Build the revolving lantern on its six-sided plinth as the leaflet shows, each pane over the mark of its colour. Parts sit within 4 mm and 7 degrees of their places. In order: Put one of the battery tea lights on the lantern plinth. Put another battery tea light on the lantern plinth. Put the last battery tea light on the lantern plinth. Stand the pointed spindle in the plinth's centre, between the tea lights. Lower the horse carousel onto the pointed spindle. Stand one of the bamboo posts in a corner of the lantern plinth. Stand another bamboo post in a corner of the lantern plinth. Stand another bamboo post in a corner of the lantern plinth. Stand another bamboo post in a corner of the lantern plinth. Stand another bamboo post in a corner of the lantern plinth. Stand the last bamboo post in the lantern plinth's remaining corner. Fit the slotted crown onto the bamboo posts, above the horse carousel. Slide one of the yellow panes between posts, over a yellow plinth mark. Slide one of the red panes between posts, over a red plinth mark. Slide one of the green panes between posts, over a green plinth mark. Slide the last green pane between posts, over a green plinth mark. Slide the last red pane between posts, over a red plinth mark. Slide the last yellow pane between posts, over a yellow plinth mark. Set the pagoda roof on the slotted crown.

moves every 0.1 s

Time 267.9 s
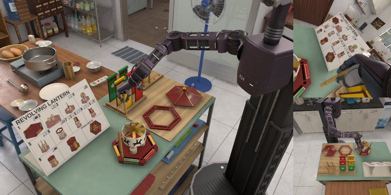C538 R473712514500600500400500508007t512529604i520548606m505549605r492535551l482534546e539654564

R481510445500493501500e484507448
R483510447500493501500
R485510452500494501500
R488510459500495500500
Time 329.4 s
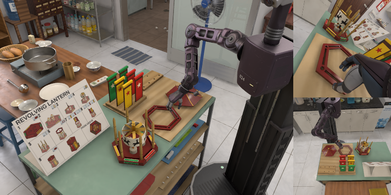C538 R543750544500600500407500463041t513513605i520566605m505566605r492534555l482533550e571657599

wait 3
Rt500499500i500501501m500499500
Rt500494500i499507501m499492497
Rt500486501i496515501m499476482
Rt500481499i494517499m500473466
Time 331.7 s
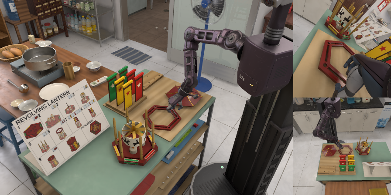C538 R543756545500600501407500463030t513510592i513569592m505536562r492534556l482533550e569660597

R500506499
R500506499i500499500
R500506499
R501506499
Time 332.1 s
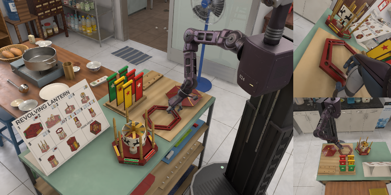C538 R543758545500600501407500463026t513512591i513566591m505537563r492534556l482533550e569662596

R501506499
R500505499
R500505499
R500506500
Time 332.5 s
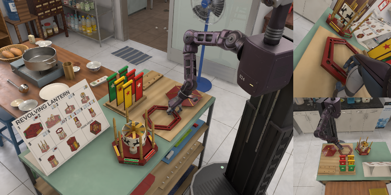C538 R543760545500600501407500463026t513512591i513566591m505537563r492534556l482533550e568664595

R500506500
R500500499
hold
hold
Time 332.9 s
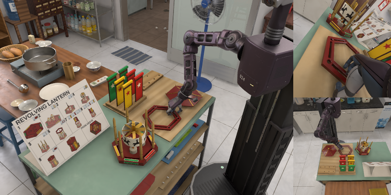C538 R543761545500600501407500463026t513512591i513566591m505537563r492534556l482533550e568664595

hold
Ri500501501
hold
Rt501501500i500499501
R501500500t501505500i501495501
Ri501495500
Ri500495500
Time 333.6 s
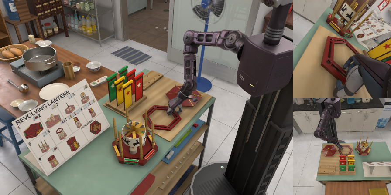C538 R543761545500600500407500463021t514516591i514563592m505537563r492534556l482533550e568664595

Ri500495500
Rt500501500i500495500
Rt500502500i501495500
Rt500503500i500499500
Rt500501500
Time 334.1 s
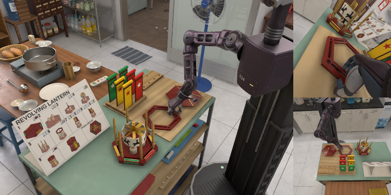C538 R543761545500600501407500463016t514519591i514559592m505537563r492534556l482533550e568664595

Rt500503499i500496499m500500499r500500499
Rt501506498i502491497m500500497r500500497l500500498
R500501499t501508497i502489496
Rm500500497r500500497l501500498
Rt500510497i501490496m500500497l501500498
Rt501510497r500500498
Rm500500497r500500498l500500498
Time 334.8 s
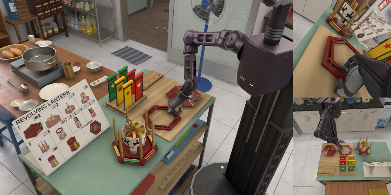C538 R543761545500600501407500463015t514520590i514557591m505537557r492533551l483533546e568664595

Rt501509497r500500498l500500498
hold
Rm500500498r500501498l500501498
hold
hold
Rm500501498r500501499l500501499
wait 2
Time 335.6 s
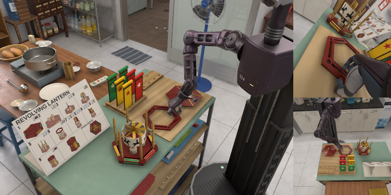C538 R543761545500600501407500463015t514520591i514557591m505538553r492535548l482535543e568664595

R500493499
R500483499r499501499
R498469499
R498458498
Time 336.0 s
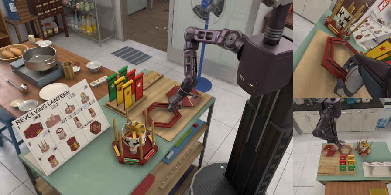C538 R543753545500600501407501463015t514520591i514558592m505538552r491536547l482535543e570660597

R495449497
R493446496
R489445495
R484446494
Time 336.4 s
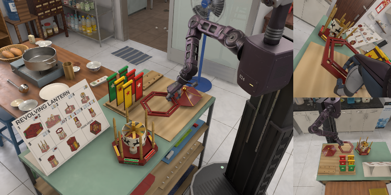C538 R539731544500600501407500463015t514520591i514558592m505538552r491536547l482535543e575647603

R479449491
R473451488501500501500
R468457483
R465464478501500502500
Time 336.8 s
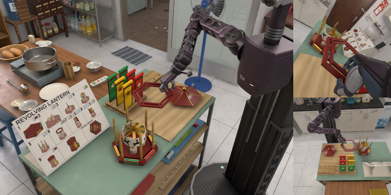C538 R528713539499600502407500463015t514520591i514558592m505538552r491536547l482535543e576642604

R463470471502500502500
R464476464502500502500
R470483456502500502500
R478488450e458520464
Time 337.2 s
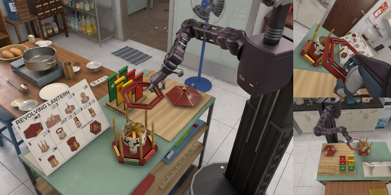C538 R515704524497600505407499462015t514520591i514558592m505538552r491536547l482535543e564649596

R486494445502500502500
R491498443502500502500
R494502444502500502500e465515453
R492503446501500502500e468505452
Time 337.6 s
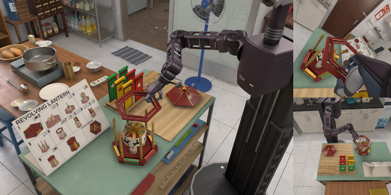C538 R511704502496600507407499462015t514520591i514558592m505538552r491536547l482535543e547657577

R489504454501500502500e473494456
R488505464501500502500e479489463
R490506475e487492475
R493506485e493497484
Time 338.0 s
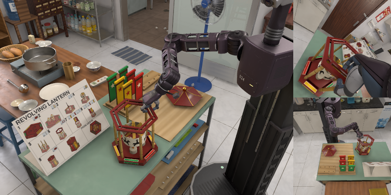C538 R506706488494599509407498462015t514520591i514558592m505538552r491536547l482535543e538654562

R497504493e497499493
hold
hold
hold
hold
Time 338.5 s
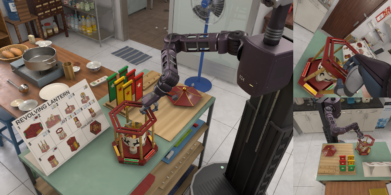C538 R505707488494599508407497462015t514520591i514558592m505538552r491536547l482535543e537654560

hold
hold
R502499500
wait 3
R502501500
R502502500
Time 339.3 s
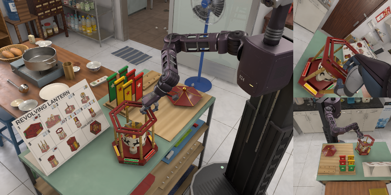C538 R505708488494599508407497462015t514520591i514558592m505538552r491536547l482535543e537654560

R502503500500500500500
R501503500
hold
R501501499
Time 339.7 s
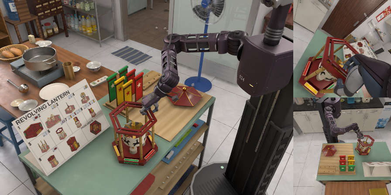C538 R505709488494599508407498462015t514520591i514558592m505538552r491536547l482535543e538655560

R502501499
R502502499
R502503499
R501503499
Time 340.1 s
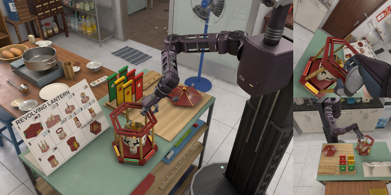C538 R506710488494599508407498462015t514520591i514558592m505538552r491536547l482535543e538655560

R501502499
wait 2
R501499500
hold
R501499501
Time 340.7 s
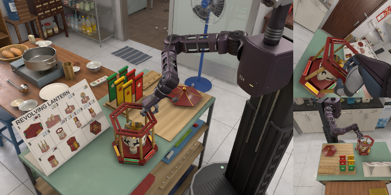C538 R505711488494599508407498462015t514520591i514558592m505538552r491536547l482535543e538656560

R502499503
R502499505499501500500
R501499506
R501499504
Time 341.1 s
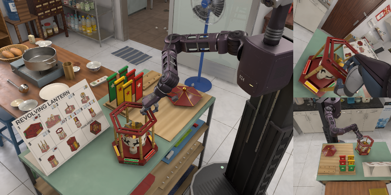C538 R505711490495600508407498463015t514520591i514558592m505538552r491536547l482535543e538656562

R502499501500500500500
R502501500499500499500
R501503500497500498500
R500506500494500498500
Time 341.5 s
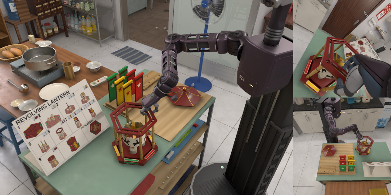C538 R506712490497600505407499463015t514520591i514558592m505538552r491536547l482535543e539656563

R501507501493500498500
R501506500494500498500
hold
R501500499
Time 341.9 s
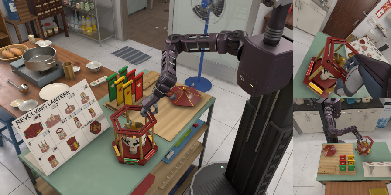C538 R506714490499600498407499463015t514520591i514558592m505538552r491536547l482535543e540657565

hold
hold
R501500499499500501500
R502502498
R502504497
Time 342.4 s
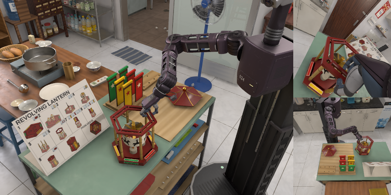C538 R506715490499600498407498463015t514520591i514558592m505538552r491536547l482535543e541658566

R502504496500499501500
R502503496
R502504498
R501503499500500500500
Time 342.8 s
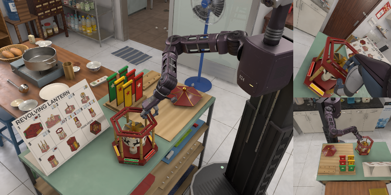C538 R506717489498600498407497463015t514520591i514558592m505538552r491536547l482535543e540659565

R501502499
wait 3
Rt500504499i501494498
Rt500499500i500499500
R501499500t500498500i500502500
R501498500t499496500i499504500
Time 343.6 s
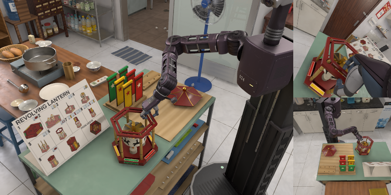C538 R506717489498600498407498463018t514518591i514559592m505538552r491536547l482535543e540659565

R501493499t498492501i499508500m500499502r500500501l500500501
R501486499t499494500m500499506r501497503l501498502
R501478499501500499500t500497499i500504499m500499507r500499505l500499504
R501473499502500498500m500500506r500499503l500499503e496483499
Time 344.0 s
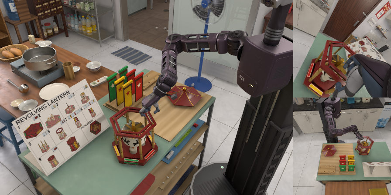C538 R506710489499600498407499463027t513512591i513566591m505536559r492534551l482533546e540657565

R501475499502500499500m500500504r500500502
R501481499r500500502l500500501
R501490500l501500501
Rm500500501r500500502l501500501
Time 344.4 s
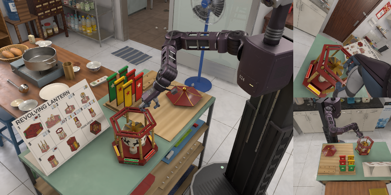C538 R506704489500600500407500463027t513512590i513566591m505536562r492534553l482533547e539652565

Rr500500502l500500501
Rl500500501
Rl500500501
Rr500500501l500500501 B502502496
Rl500500501 B509508485
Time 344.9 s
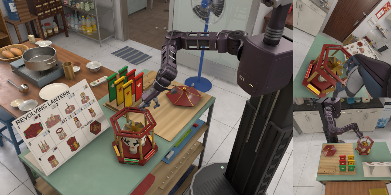C538 R506704490500600499407499463027t513512590i513566591m505536562r492534555l482533549e539652565

B519516469
R500500496l501500501 B529524454
B536529442
B541533433
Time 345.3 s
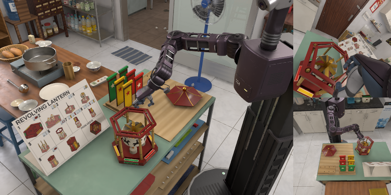C538 R497704494499600500403499477027t513512590i513566591m505536562r492534556l482533550e541652564

B544535429
B544535429
B541532433
B535528442
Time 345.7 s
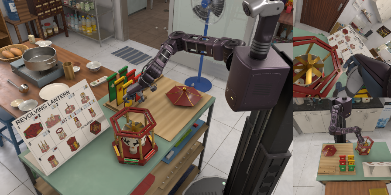C538 R486704504500600500400500497027t513512590i513566591m505536562r492534556l482533550e544652564

B528523454
B518516470
R503499500500500500500 B509507485
hold
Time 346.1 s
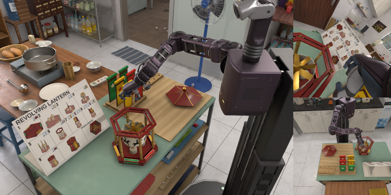C538 R482704508500600500400500505027t513512590i513566591m505536562r492534556l482533550e545652563

R503499501
hold
hold
hold
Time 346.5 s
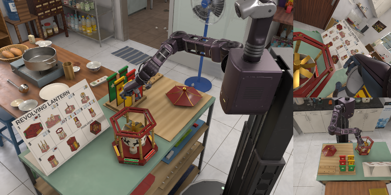C538 R483704509500600500400500505027t513512590i513566591m505536562r492534556l482533550e545652564

hold
hold
hold
Rt500500501i500500501
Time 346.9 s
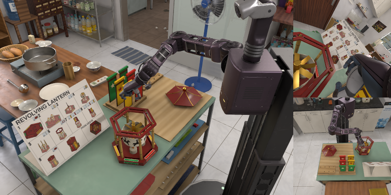C538 R483704509500600500400500505027t513512590i513566591m505536562r492534556l482533550e545652563

Rt501498505i500504507m500500507
Rt502492511i502512513m499507524
Rt500484512i502519511m499529538
Rt500482508i505516505m500548533
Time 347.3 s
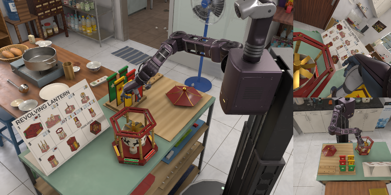C538 R483704508500600500400500505056t514500603i515584605m504553597r492534556l482533550e545652563

Rt500487502i505508500m501539517
Rt499495500m501524503
Rt499497499m501512499
hold
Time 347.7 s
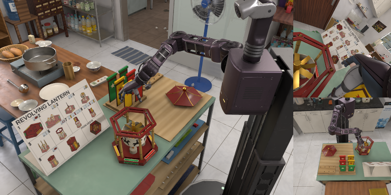C538 R483704508500600500400500505081t513490604i519586605m505588605r492534556l482533550e545652563

Rt499503501i501499500m500496500
R500497504500501500500t500516501i501490500m500487500
R499493511500503500500t500515501
R497491523500508501500t500511500i500493499m500488500
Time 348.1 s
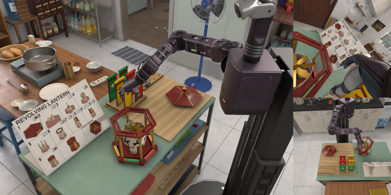C538 R482703512500600500400500508059t513504605i520576606m505577605r492534556l482533550e546652564

R494491533500512501500t500509499i500492499m500488500
R493493541500515500500t500512500i500490500m500488500
R493494544500517500500t500512500i500489500m500489500
R494497543500518500500t500504500m500495500
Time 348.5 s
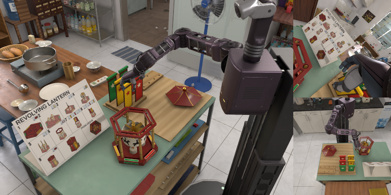C538 R479700528499600499404500529034t513516605i520564606m505562605r492534556l482533550e551650569

R495500543500519500500t500503500i500494500m500496500
R495502543501519500500t500501500i500498500m500499500e508495506
R494504544501519500500t500507499i500496499m500496499r500500499l500500499
R494507540501516500500t500501500i500498500m500499500r500500499l500499500
